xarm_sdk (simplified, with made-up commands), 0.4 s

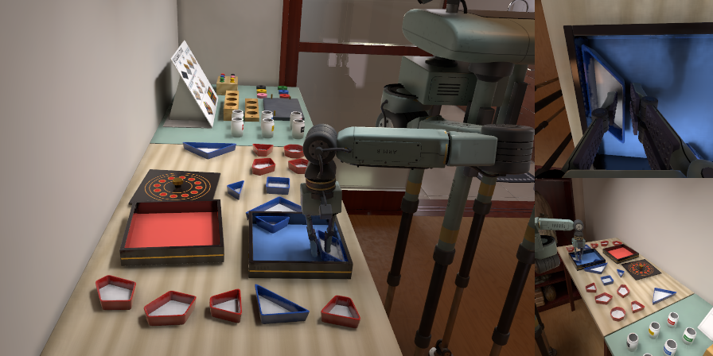R 479 287 32, -9 1 -100, 100 -2 -9, 18. Base. Camera 677 1177 621, -7 -90 -43, -100 6 4
arm.set_servo_cartesian([479.0, 286.7, 32.3, -174.8, -0.2, 88.7])
arm.set_gripper_position(128)
base.move(0.0, 0.0, 0.0)

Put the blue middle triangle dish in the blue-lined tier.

arm.set_servo_cartesian([479.7, 287.5, 85.7, -174.8, -0.2, 88.7])
base.move(0.0, 0.1, 0.0)
